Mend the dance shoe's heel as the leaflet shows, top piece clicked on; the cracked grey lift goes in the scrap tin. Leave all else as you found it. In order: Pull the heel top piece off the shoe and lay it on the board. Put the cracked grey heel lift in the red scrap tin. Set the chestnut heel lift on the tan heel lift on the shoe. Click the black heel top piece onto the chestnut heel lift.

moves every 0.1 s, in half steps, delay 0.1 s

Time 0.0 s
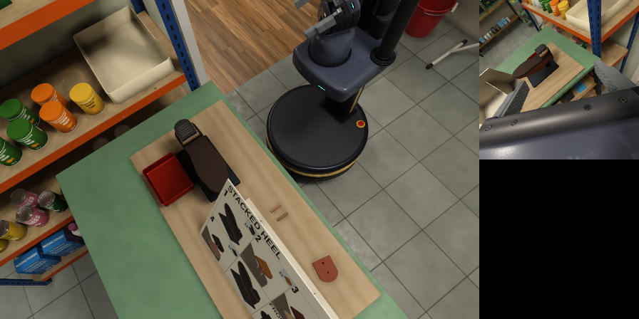C566 R526644407414548484488510599110e555606497

hold
B502504500
B508513500
B516525500
B523535501
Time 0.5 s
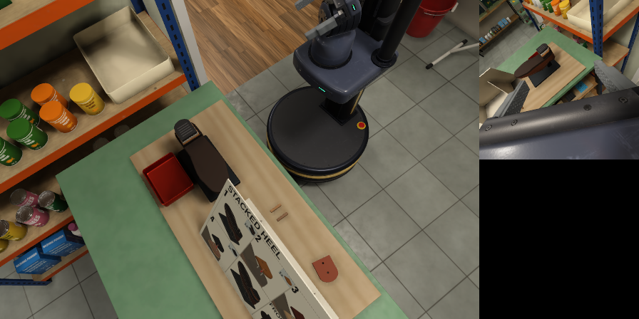C566 R527644404414548484488511599110e555606494

B528544501
R499500496 B530549501
B530549500
B529545500
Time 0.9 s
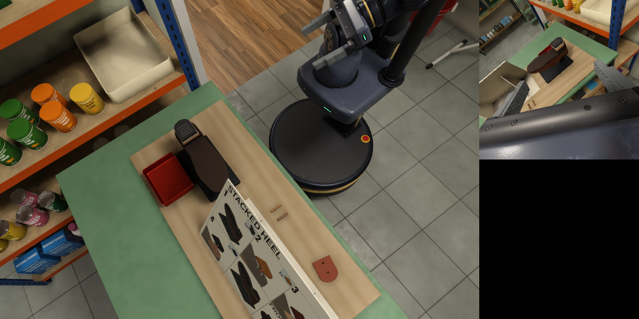C566 R530644380414548484487510599110e558606473

B526540501
B519531501
B512520500
B505508500
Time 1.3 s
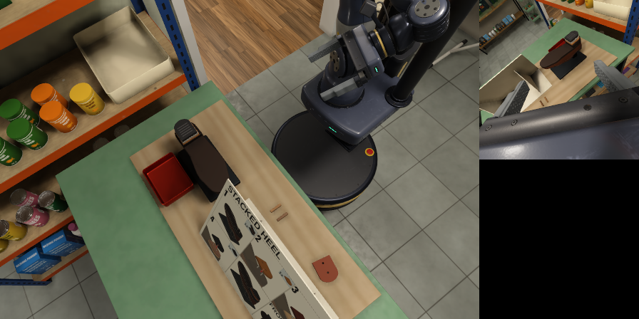C566 R532644362414548484487510599110e560606452

hold
hold
hold
hold
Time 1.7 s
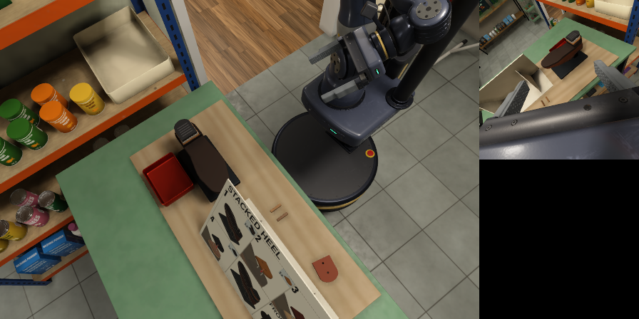C566 R532644360414548484487510599110e560606450

hold
R496502501
R480508502499494498500
R461514501498488499493
R438524504499490502500
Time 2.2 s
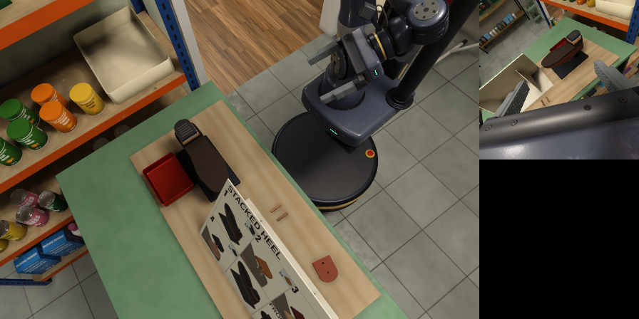C566 R530645360414548482486511598110e562607452

R421532502500492506491
R411536503503494510500
R409538504503494512496
R405540503503492512500
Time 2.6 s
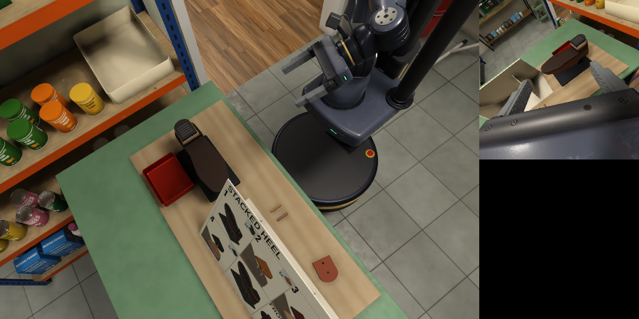C566 R517651361414546477480511597099e577608456

R407538503503490510497
R407540503504488507500
R407540503506486505500
R406540505506482500500
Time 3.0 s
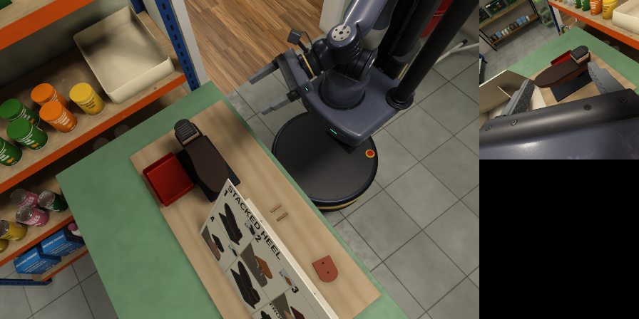C566 R495660361413540472472505596092e591604440

R404540506507480496496
R407540505507480489500
R405542503509480487500
R407540505511482486500
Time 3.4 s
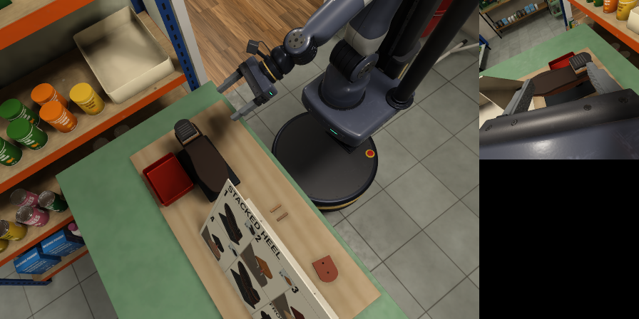C566 R474669362419545462459502591088e584598419

R406542505512482484500
R412540505511484482500
R421536507510486485500
R439528506509490487500
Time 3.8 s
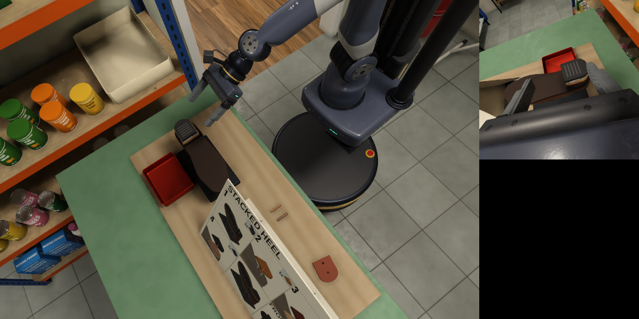C566 R454678362431557456447501585088e562597409

R461518503508494491500
R482508501505498496500
hold
hold
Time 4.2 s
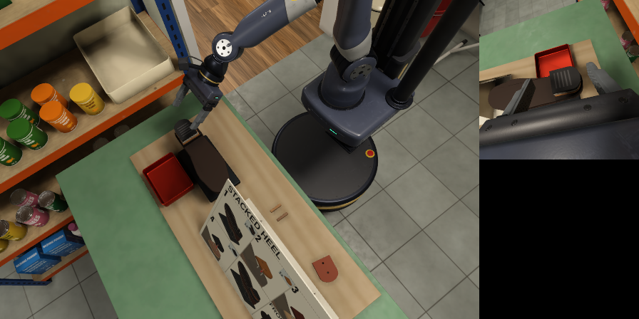C566 R445682363438564456442500582088e550599406

hold
hold
R496510499
R491522497500502500496
R484536494
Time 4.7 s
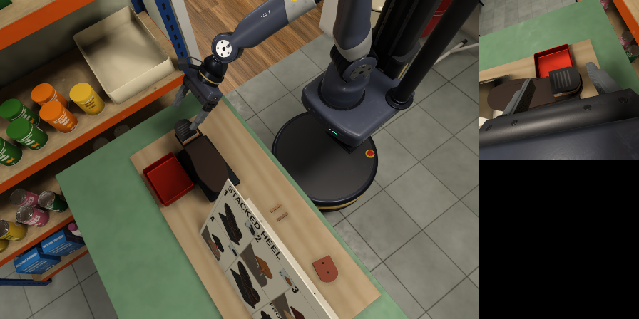C566 R444683363437564456442500582088e549600406

R481542493
R485540492
R490534495500502500497
R496524499
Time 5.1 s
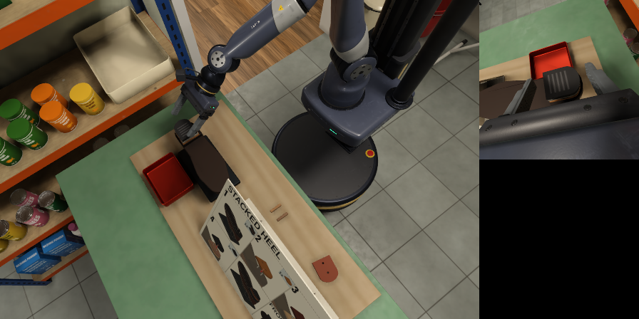C566 R441692361437564456443500582084e542602404

R500516500
hold
hold
R501500502
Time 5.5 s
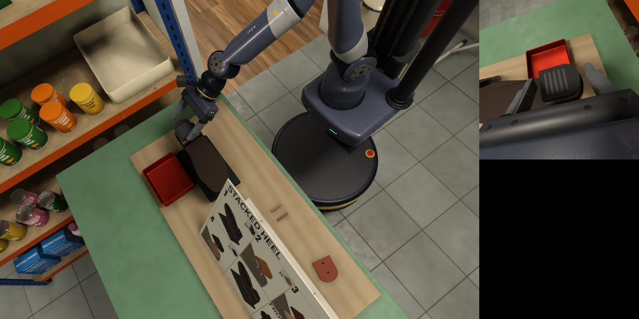C566 R440696361437564457444500583081e539603403

R501500502500500500460
R500500500500500500460
R500498500500500500460
R502498499500500500460
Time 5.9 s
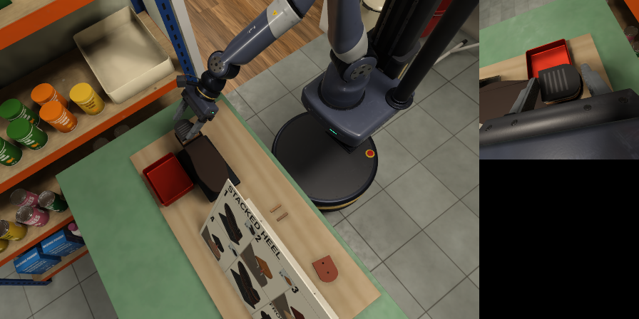C566 R440696360437565457444500583067e539603403

hold
R499498504
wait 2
R499482504
R502468506
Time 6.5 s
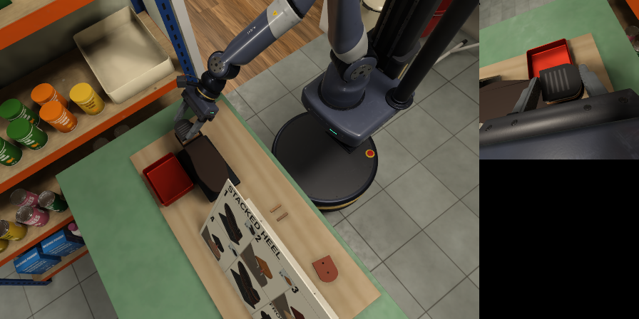C566 R440696360437565457443500582065e539603403

R510460512499500502500
R520466517
R537480535497498503500
R555494551497498505500
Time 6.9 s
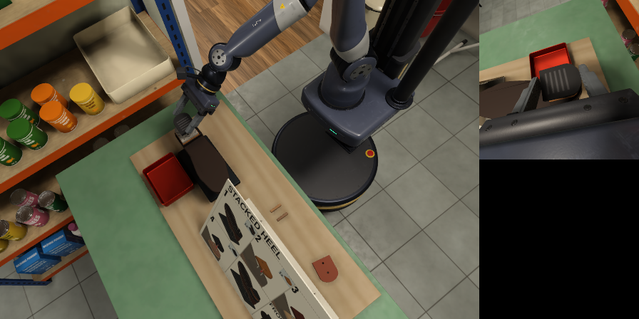C566 R441690362436564457444500583065e544601405

R564508560497500505500
R564524562
R551552554502502499500
R533578540503500495500
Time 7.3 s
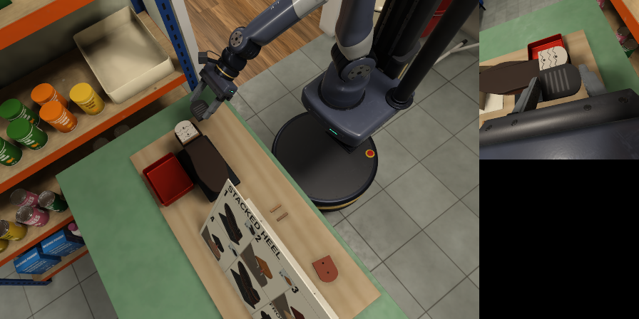C566 R455690375435561455443500582065e555598410

R516594526502498493500
R505600517502498493500
R500602513503500495500
R497598511
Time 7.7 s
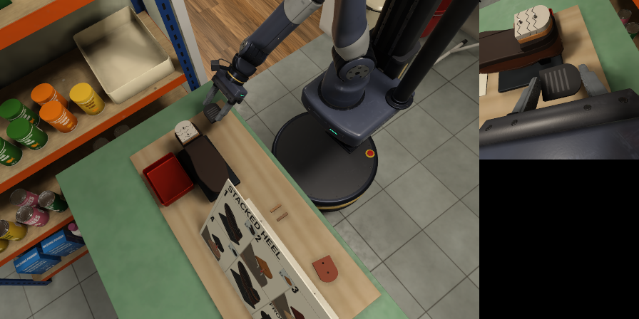C566 R460709381438564456443501582065e542601410

R499588511
R500572508503502503500
R501552504
R502532499
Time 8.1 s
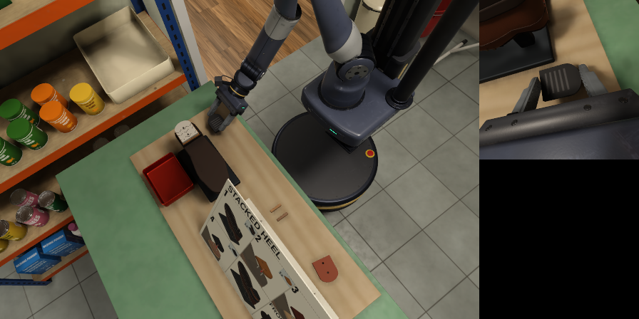C566 R459729383437565457443500582065e522611409

R502516499
hold
hold
hold
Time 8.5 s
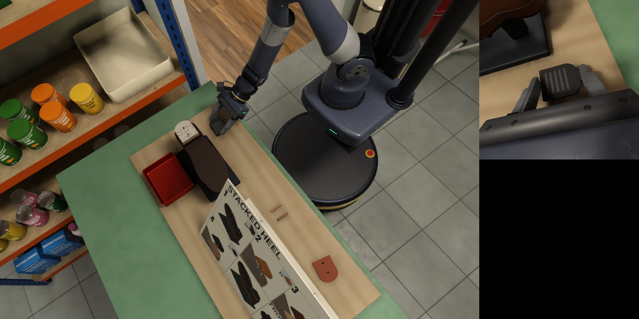C566 R459733383437565457444500583065e518614409

hold
R500498500498500501512
hold
hold
hold
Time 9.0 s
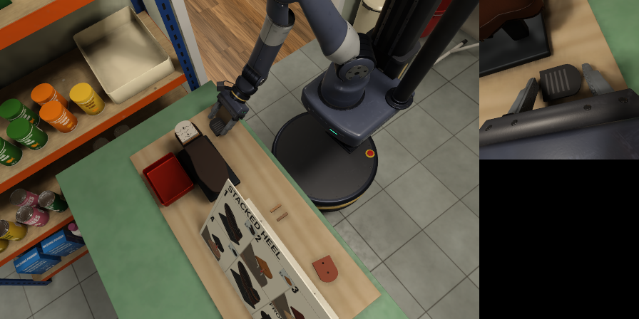C566 R459733383437565457444500583075e518614409

R502498501500500500505
R505482503
R505460503500500500505
R504436499499498496500
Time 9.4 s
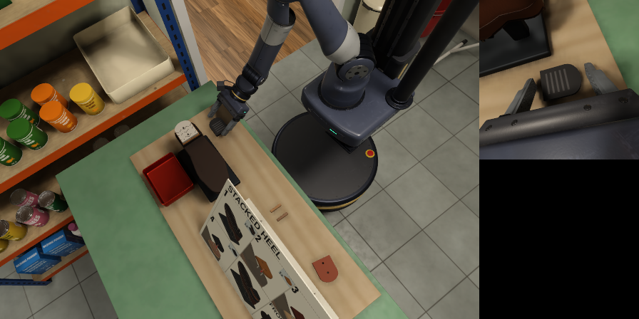C566 R460732383437565457443500582082e519613409

R501420496498496494500
R497410488501498496500
R493410483
R487408477
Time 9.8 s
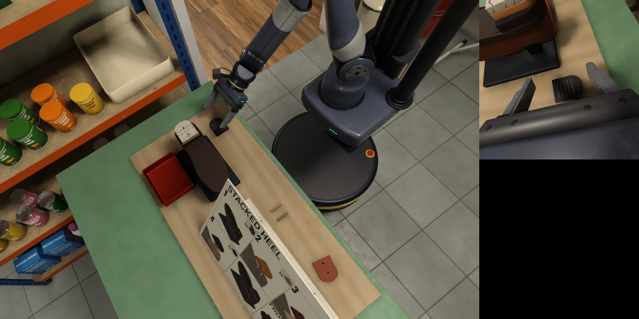C566 R460716382439566456442502582087e536604410

R481412472500500500500
R472422460
R460434451502498499500
R453454447503500497500
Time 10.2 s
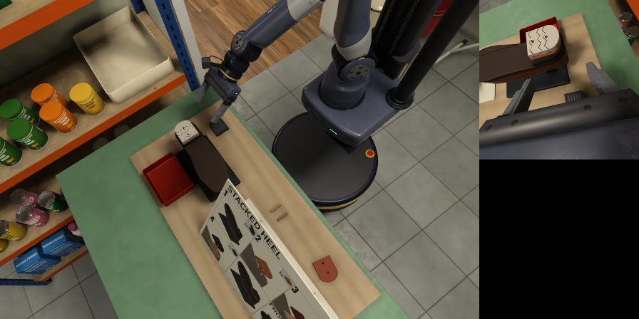C566 R455697375439566456442501582087e550599409

R452472450504502493500
R458484458506502492500
R471492473506502492500
R488498487503502495500
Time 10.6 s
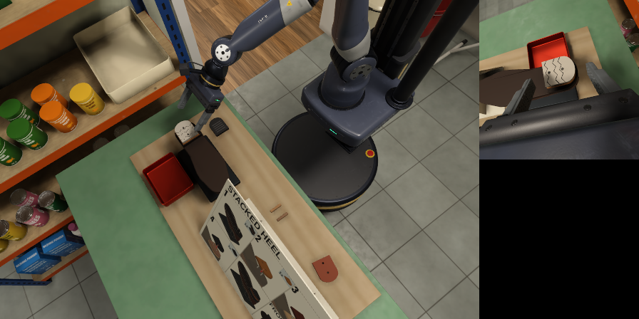C566 R445689365442570459443500582087e546600406

R498500499
hold
hold
hold
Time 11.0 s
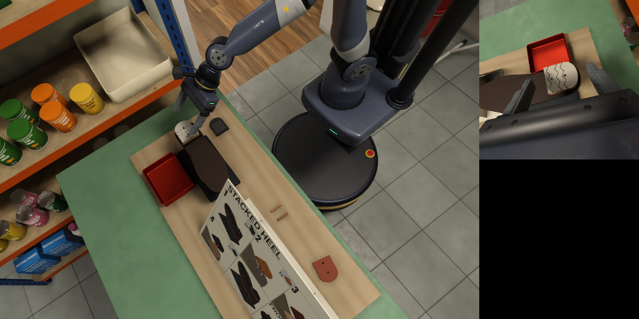C566 R443689363443572460443501582087e545601405

R494510495
R487522491502500499495
R484532488
R486532489
R492526494
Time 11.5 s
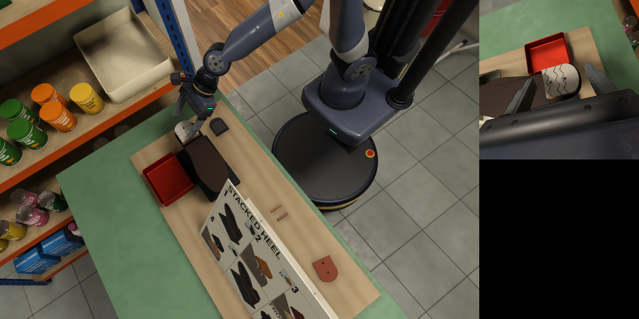C566 R441693362443572461443500582082e540603403

R498516499
R501508502
hold
hold
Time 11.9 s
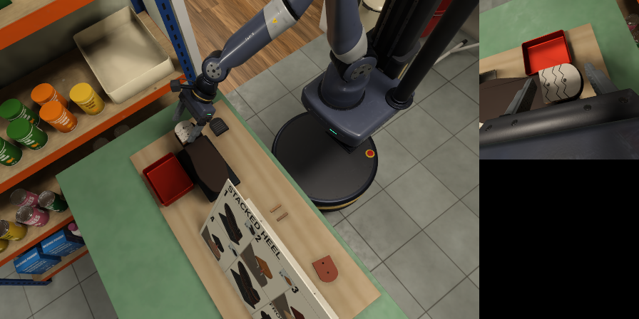C566 R440698360443572461443500582082e537604402

R500498500500500500460
R500498500500500500460
R502498501500500500460
R502498501501500502460
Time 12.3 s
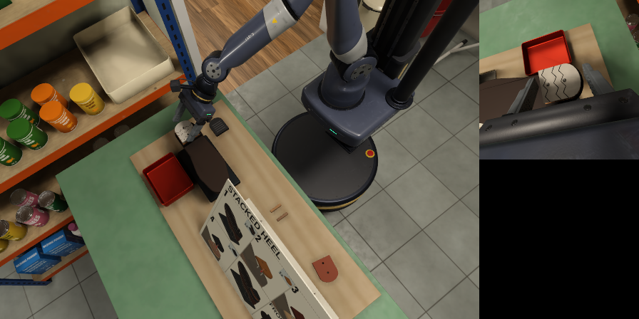C566 R439698360443572461443500582071e537604402

hold
hold
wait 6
R501480502
R501462502
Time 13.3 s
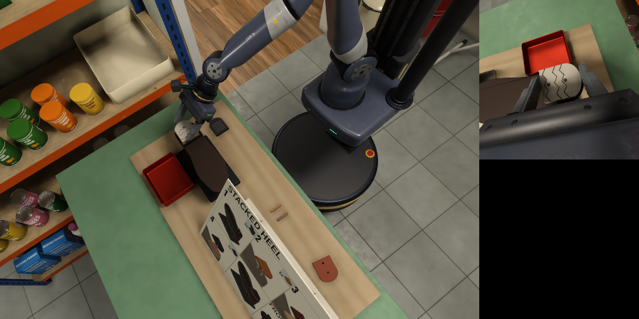C566 R440698360443572461443499582064e537604402

R495458497499500498500
R488468487499498496500
R471484467500494494500
R456502450499492490500
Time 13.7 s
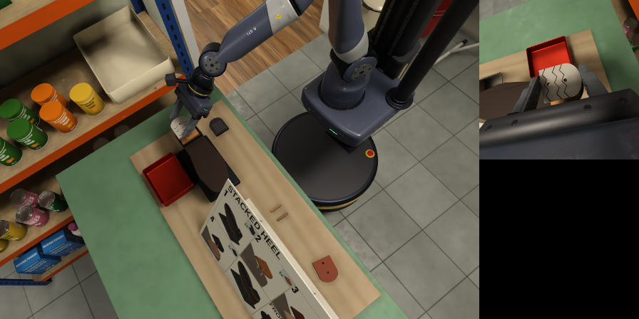C566 R438690359444573460443500582064e540603402

R444518437498490488500
R440528430498490488500
R444544431502490487500
R454560436502492487500
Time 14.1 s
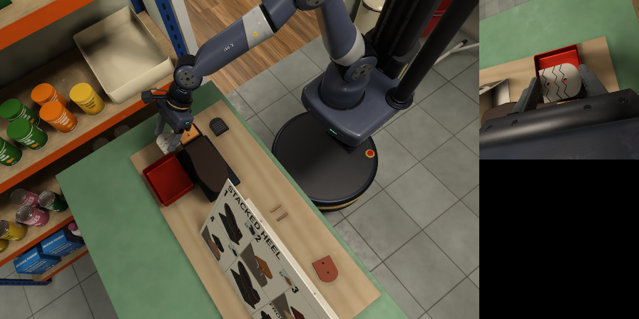C566 R427693346454577457437506578064e525611396

R466574448502494487500
R472582454504494486500
R479586465506494486500
R486582475505496488500
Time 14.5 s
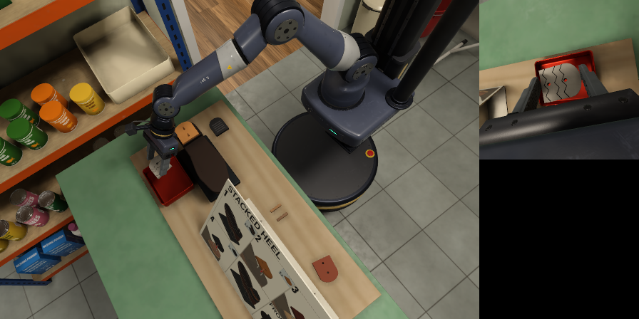C566 R418709333465583457434511574064e510625387

R494572487502498493500
R498562494501498498500
R500546500
R502532501
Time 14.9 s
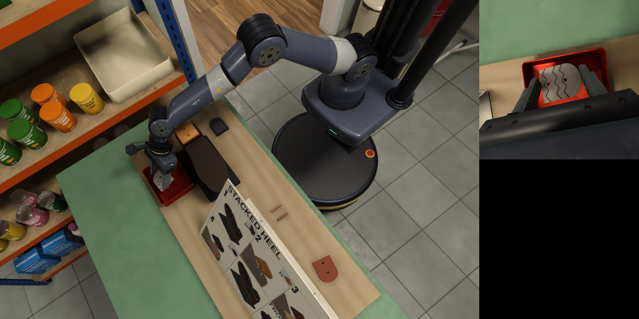C566 R415726330472586459433513573064e502637383

R502516501
hold
hold
R501500502499500498513
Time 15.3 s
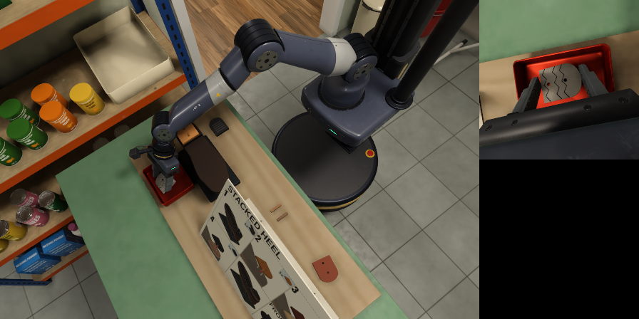C566 R415730330471586459433513573064e500638382

hold
hold
hold
R502494501
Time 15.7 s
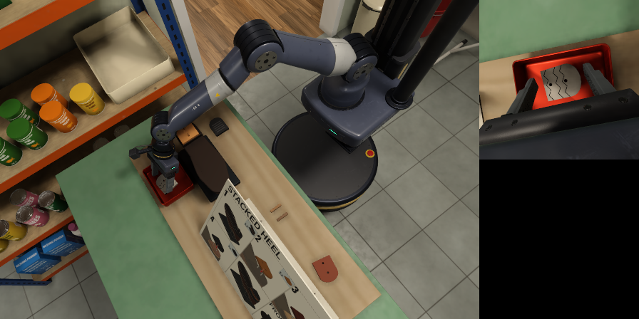C566 R415731330472587458433514573077e500639382

R502474501
R502452501
R504424501497498503500
R514406498495496506503
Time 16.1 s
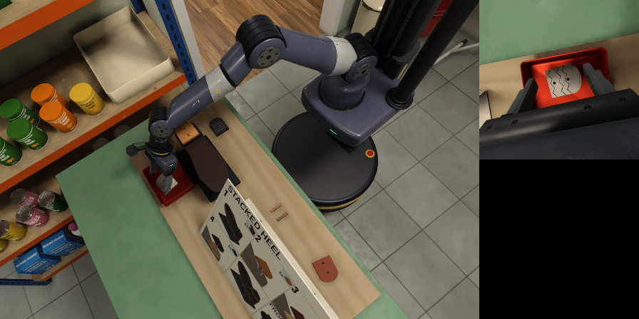C566 R416723330472586458433514573077e502636383

R538408495495492506500
R566422489497488503500
R585438485498484501500
R597456484498482499500
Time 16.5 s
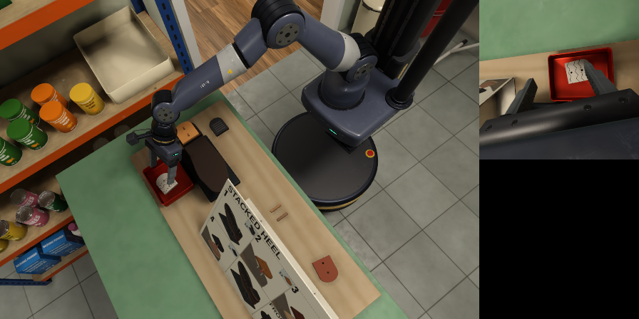C566 R426705328472584454428513568080e512624386

R603462482498480501500
R606464483499480502497
R604466484498480501500
R606464483496478501500
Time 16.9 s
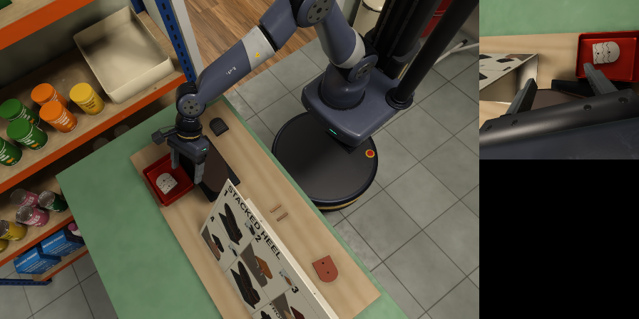C566 R445698324477583450420513558080e526612388

R605466481495478504500
R606470479495478504500
R605478473495476504500
R603486467493476504500
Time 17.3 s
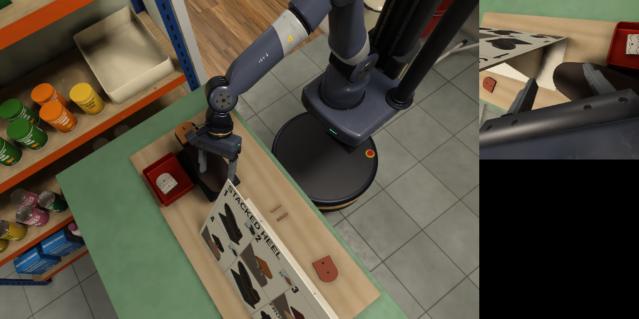C566 R471690319485581443410512542077e541604393

R603496461492474502500
R604504457494472502500
R598512452495472504500
R593520447495472504500
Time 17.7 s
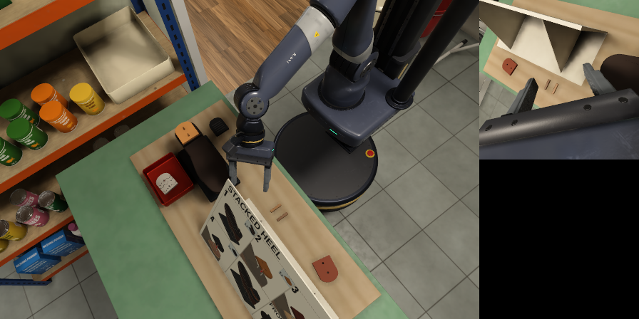C566 R494690310494578437403511523077e550601394

R590528444495472504500
R587536441495472504500
R578542441497474503500
R574546438497474503500
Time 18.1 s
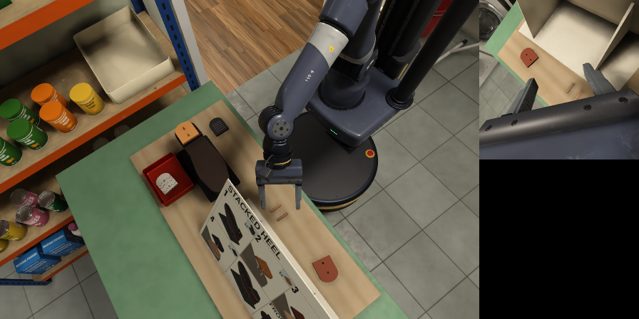C566 R513697297505576435400508502077e552602389

R570552435497474503500
R567554436497474503500
R562558436497474503500
R560560434497476503500
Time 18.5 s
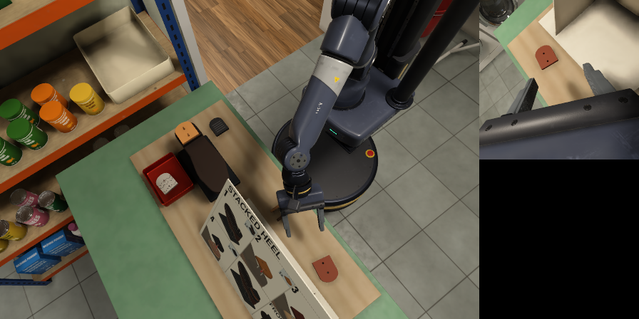C566 R529709283516575436402505482077e550607376

R553558438495478504500
R547556442492478502500
R538546453492482502500
R526530469494488502500
